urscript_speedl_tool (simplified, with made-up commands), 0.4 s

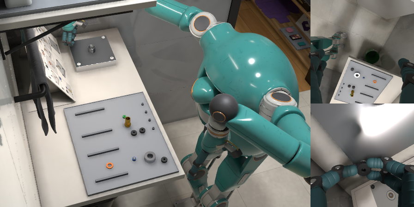R -304 1311 1569, 0 100 1, -21 1 -98, 12, tips 0 -15 130, 12 14 130, -12 14 130. L 222 1030 728, 1 100 0, -76 1 -65, 126, tips 0 75 145, 12 -74 147, -12 -74 147. Base. Camera 1350, 5 74 68, 100 -6 0

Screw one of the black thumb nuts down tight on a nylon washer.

right: speedl(in_tool([0.004, 0.002, 0.001, 0.00, 0.00, 2.13]), a=5)
right: rq_move(254)
right: set_thumb([0.000, 0.000, 0.000])
right: set_index([0.000, 0.000, 0.000])
right: set_middle([0.000, 0.000, 0.000])
left: speedl(in_tool([0.000, 0.000, 0.000, 0.00, 0.00, 0.00]), a=5)
left: rq_move(0)
left: set_thumb([0.000, 0.000, 0.000])
left: set_index([0.000, 0.000, 0.000])
left: set_middle([0.000, 0.000, 0.000])
set_base([0.000, 0.000, 0.000])
